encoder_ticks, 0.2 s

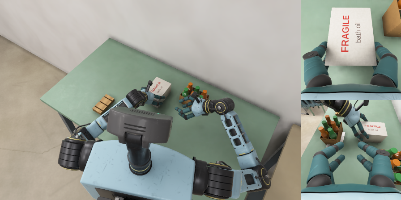R joints 22 42 -21 116 -94 70 -129, 466 -92 167, 21 79 -57, 97 -25 0, 31, tips 19 -24 131, 19 24 131, -19 23 131, -19 -24 131. L joints 29 22 -41 98 -161 63 -66, 592 72 53, 66 -26 -71, -37 -93 0, 101, tips 19 59 131, 19 -59 131, -19 -60 131, -19 60 131. Torso joints 742. Base. Camera -200 -96 1141, 57 13 -81, 20 -98 -2
2297,2530,1808,3363,975,2843,586,31,19,-24,131,19,24,131,-19,23,131,-19,-24,131,2378,2300,1577,3167,216,2769,1292,101,19,59,131,19,-59,131,-19,-60,131,-19,60,131,742,0,0,2048

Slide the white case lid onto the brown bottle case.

2297,2530,1808,3362,975,2843,586,31,19,-23,131,19,24,131,-19,24,131,-19,-24,131,2382,2301,1579,3173,220,2778,1292,83,19,46,134,19,-39,135,-19,-39,135,-19,39,135,742,0,0,2048
